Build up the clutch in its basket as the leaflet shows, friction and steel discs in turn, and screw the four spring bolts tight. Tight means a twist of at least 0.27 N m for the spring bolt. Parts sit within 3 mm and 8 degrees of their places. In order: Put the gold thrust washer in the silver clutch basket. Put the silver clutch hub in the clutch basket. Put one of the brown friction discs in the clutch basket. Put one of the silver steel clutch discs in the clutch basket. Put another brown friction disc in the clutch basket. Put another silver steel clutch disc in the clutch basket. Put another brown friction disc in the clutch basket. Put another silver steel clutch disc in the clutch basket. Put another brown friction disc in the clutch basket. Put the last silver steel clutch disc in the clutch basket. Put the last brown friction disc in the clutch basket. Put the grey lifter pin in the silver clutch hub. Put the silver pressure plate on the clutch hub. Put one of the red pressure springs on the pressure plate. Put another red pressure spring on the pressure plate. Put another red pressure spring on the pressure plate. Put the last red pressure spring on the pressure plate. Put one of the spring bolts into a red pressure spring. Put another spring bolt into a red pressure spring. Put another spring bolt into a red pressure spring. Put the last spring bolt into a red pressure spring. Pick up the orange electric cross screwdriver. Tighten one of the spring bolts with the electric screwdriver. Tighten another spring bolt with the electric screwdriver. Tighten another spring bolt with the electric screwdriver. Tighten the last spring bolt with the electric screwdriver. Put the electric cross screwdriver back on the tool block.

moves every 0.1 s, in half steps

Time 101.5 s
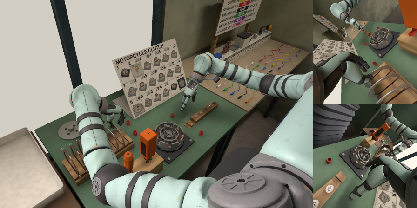C541 R547653424500600500434500425058t513491604i513587605m505536563e627618419 L470650385500600500428500431018t513476604i520445605m505446605e483616307

L500516497
L500510497
hold
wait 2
Lt500495500i500504500m500505500
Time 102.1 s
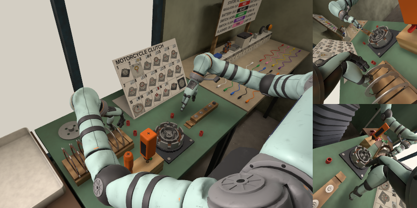C541 R547653424500600500434500425058t513491604i513587605m505536563e627618419 L470652385500600500428500430018t513476604i520445605m505446605e483617307

hold
Lt500495500m500505500
Lt500495500i500504500m500505500
Lt500496500i500504500m500505500
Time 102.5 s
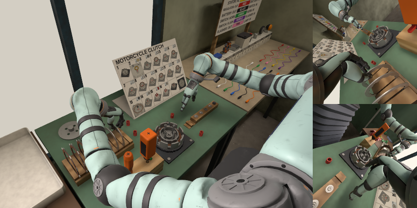C541 R547653424500600500434500425058t513491604i513587605m505536563e627618419 L470652385500600500428500430007t513471605i520450605m505451606e483617307

Lt500495500i500504500m500505500
Lt500495500i500504500m500505500
Lt500498500i500504500
L502492496t500500499i500504500m500501499
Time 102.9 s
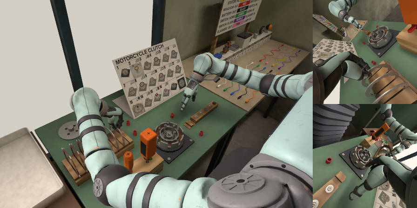C541 R547653424500600500434500425058t513491604i513587605m505536563e627618419 L470652385500600500428500430000t513468605i520454605m505456606e483617307

L502482496t500495499i500501500m500503499
L500466497t501488496i499502498m500505497
L500452497t501482494i499505497m499508496
L502458499t502482493i498506497m499509495
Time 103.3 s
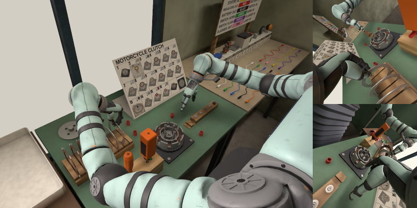C541 R547653424500600500434500425058t513491604i513587605m505536563e627618419 L470647385500600500428500430000t513466605i520455605m506456606e482615306

L502478499
Lm499510495
Li499507497
Lt501484493
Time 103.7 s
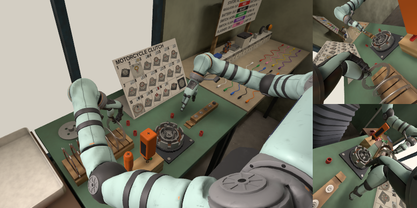C541 R547653424500600500434500425058t513491604i513587605m505536563e627618419 L470644385500600500428500430000t513465605i519455605m506457606e481614306

L505494496502504503500
L510488497503510510500
L518486497505520521500
L526486495509530528500
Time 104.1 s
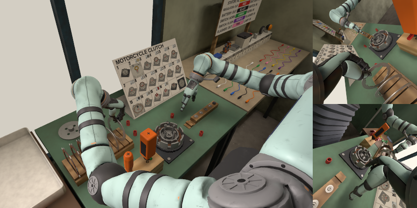C541 R547653424500600500434500425058t513491604i513587605m505536563e627618419 L472642385491600503423495437000t513465604i520455605m505457606e481615306

L532486496509534533500
L534488495511536534500
L537490493511536534500e512518496
L541490492511536534500
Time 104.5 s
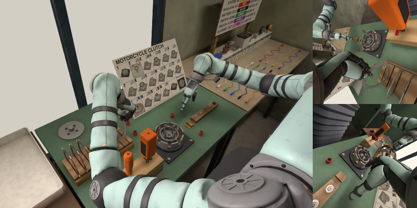C541 R547653424500600500434500425058t513491604i513587605m505536563e627618419 L479640385468593516412477458000t513465604i520455605m505457606e483618304

L544490492509536536500
L547492490509536536500
L549492489509536533500
L549492489509536533500
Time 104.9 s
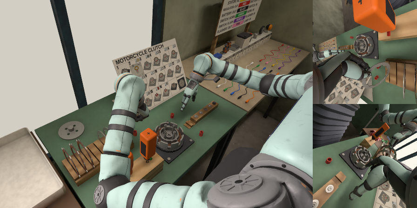C541 R547653424500600500434500425058t513491604i513587605m505536563e627618419 L489638384451580534413455481000t513465604i520455605m505457606e484621302

L549492489511536534500
L549494489509536536500e516520495
L549494489509536536500
L549494489511536534500
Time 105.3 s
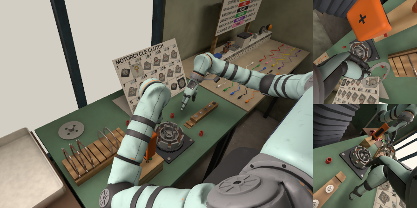C541 R547653424500600500434500425058t513491604i513587605m505536563e627618419 L499637383443562555426432500000t513465604i520455605m505457606e487625300

L548496487511536534500
L548500487511536534500
L549508489511536534500
L549516489509536536500
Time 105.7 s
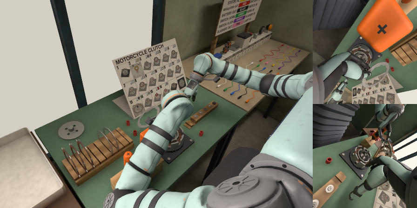C541 R547653424500600500434500425058t513491604i513587605m505536563e627618419 L510637381448541575449415511000t513465604i520455605m505457606e489628298

L550522490509536536500
L550528490511536534500
L549532489511536534500
L549536489511536534500
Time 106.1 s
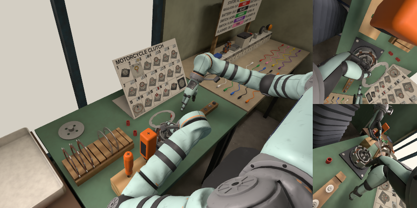C541 R547653424500600500434500425058t513491604i513587605m505536563e627618419 L522643380462522590478403515000t513466604i520455605m505457606e490631294

L541542492509530528500
L525550494506520518500
L512548496502510509500
L505536496500504503500
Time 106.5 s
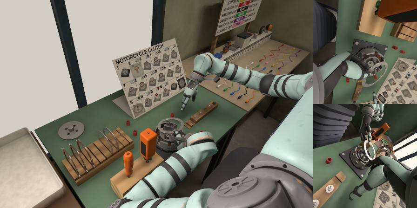C541 R547653424500600500434500425058t513491604i513587605m505536563e627618419 L528653380474513596496401513000t513466605i520455605m505457606e490631292

L502522496500502500500
L499510496
hold
L500498497t500484493i499506498
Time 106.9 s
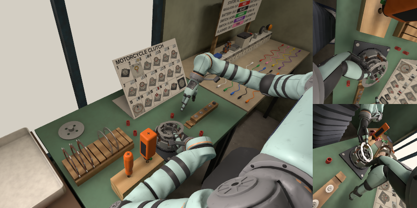C541 R547653424500600500434500425058t513491604i513587605m505536563e627618419 L529657379475513596496401513000t513466605i520455605m505457606e490631291

hold
hold
L499506498496498501500
L500514497492496499500
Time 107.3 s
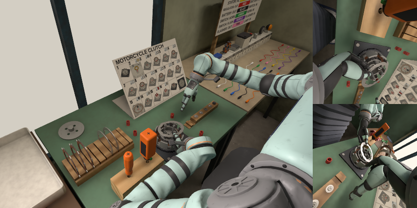C541 R547653424500600500434500425058t513491604i513587605m505536563e627618419 L528658379474515595496401514000t513466604i520455605m505457606e490632292

L500514497494496499500
L500510497
L500504497
hold
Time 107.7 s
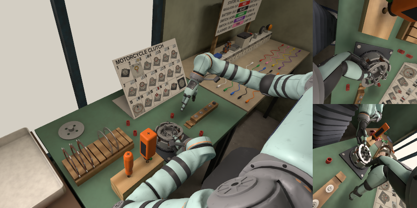C541 R547653424500600500434500425058t513491604i513587605m505536563e627618419 L528661379473517595496401517000t513466604i520455605m505457606e491632292

hold
hold
Lt500492497i499503499m500504498
Lt500501500i500501500m500501500
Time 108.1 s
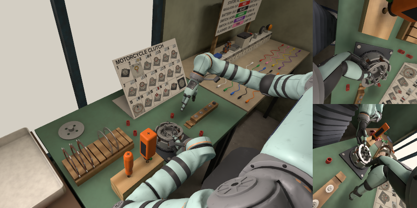C541 R547653424500600500434500425058t513491604i513587605m505536563e627618419 L528661379473517595496402517000t513466605i520455605m505457606e491632292

Li500499500m500499500
L500498497t500501500i500498500m500498500
Lt500501500i500497500m500497500
Lt500502500i500496500m500497500
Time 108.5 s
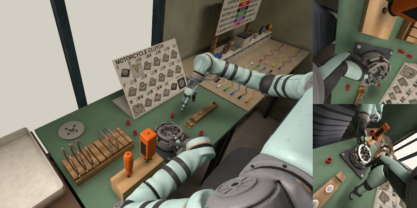C541 R547653424500600500434500425058t513491604i513587605m505536563e627618419 L528661379473517595496401517001t513469605i520454605m506456606e491632292

Lt500508499i500491500m500488500
Li500494500m500486499
Lt500505500m500485500
Li500498500m500484502
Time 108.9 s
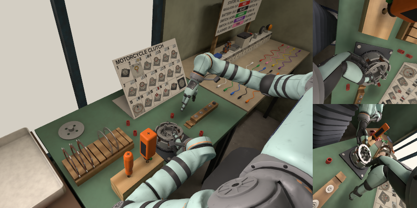C541 R547653424500600500434500425058t513491604i513587605m505536563e627618419 L529660379473517595496401517013t513475604i520447605m505453601e491632292

L505496476m500483503
L514486438m500483504e504518455
L516470428m500495503
L512458449m500505501
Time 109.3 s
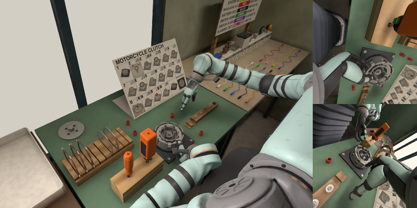C541 R547653424500600500434500425058t513491604i513587605m505536563e627618419 L531657369473518595496402517022t513476605i520446605m505437605e492635285

L505462474m500508500
Lm500507499
hold
hold
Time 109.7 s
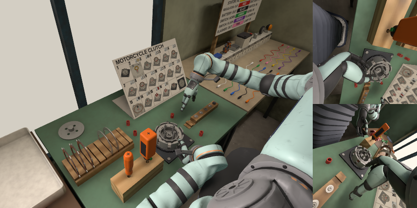C541 R547653424500600500434500425058t513491604i513587605m505536563e627618419 L532653366473517595496402517018t513476605i520446605m505445605e492636283

L500496497
hold
L495488504499496496500
L482472516497490490500
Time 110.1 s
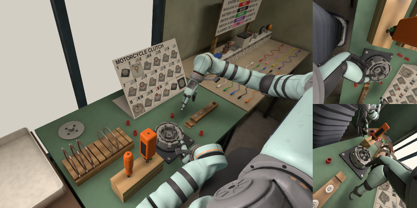C541 R547653424500600500434500425058t513491604i513587605m505536563e627618419 L531652366472518594494402517018t513476605i520446605m505446605e493636284

R492496489 L467452529495482484500
R476496471497502502500 L455432543495474476500
R456498450495504506500 L447424549494470472500
R441496434493504508500 L447422549494468472500
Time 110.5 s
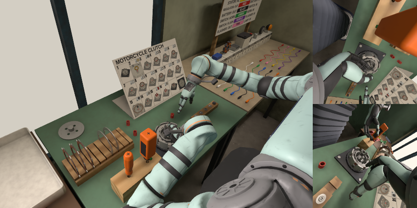C541 R541653418498600498433497426058t513491604i513587605m505536563e624620417 L521639375459528587474405518018t513476605i520446605m505446605e494635293

R433496423493506508500 L446420548493468470500
R431496420492506509500e448536464 L444420546493468470500
R431496420492506509500e446536460 L441428538492466469500
R429496421492506509500 L438440524492464466500
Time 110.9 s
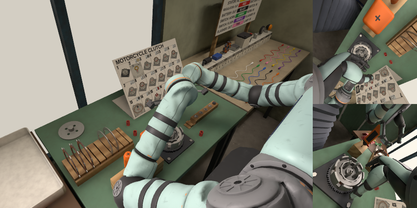C541 R526652401492599492430489430058t513491604i513587605m505536563e613627410 L508623385448544573448416514018t513476605i520446605m505446605e493625309

R442502436493504508500 L435454503492462466500
R466512458496504505500 L435468486491462464500e460458497
R485514476498502504500 L436484470491462464500e463474477
R496508491 L438498456491462464500e463486460
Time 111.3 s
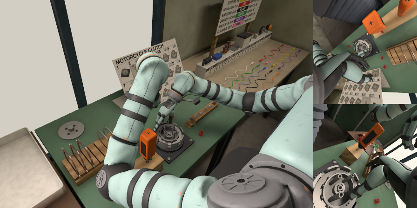C541 R517655391488599488429483432058t513491604i513587605m505536563e606631404 L493617383444564553425434500018t513476605i520446605m505446605e484616308

L439508451491462464500e469494451
R502498499 L434514452491462464500e475498449
L432522456489462466500e481502454
L430528460489462466500e487506460
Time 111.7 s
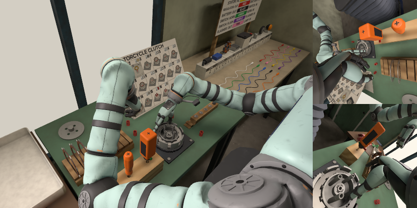C541 R516655390488599488429483432058t513491604i513587605m505536563e606632404 L478622372452582532412457480018t513476605i520446605m505446605e477615297

L431532467491462464500e492506469
L430538472491464464500e496504478
L429542478489464466500e497502490
L427544482489462466500e498498501
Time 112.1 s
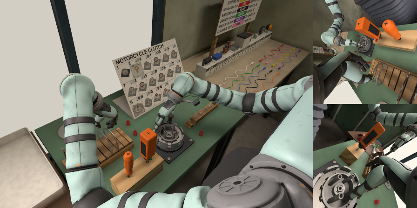C541 R516655390488599488429483432058t513491604i513587605m505536563e607632404 L463631365472595514412480457018t513476605i520446605m505446605e476616291

L427546485489462466500e499494508
L427546485489462466500e496486518
L438540486490468473500
L461524491494480485500
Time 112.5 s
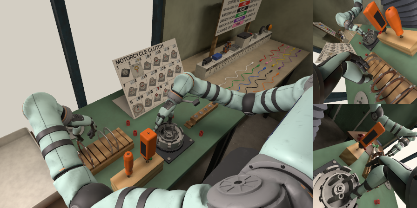C541 R516655390488599488429483432058t513491604i513587605m505536563e607632404 L447642361496600501424498435018t513476605i520446605m505446605e475613294

L482510496498490494500
L496502498499496498500
L502500499
L502498499
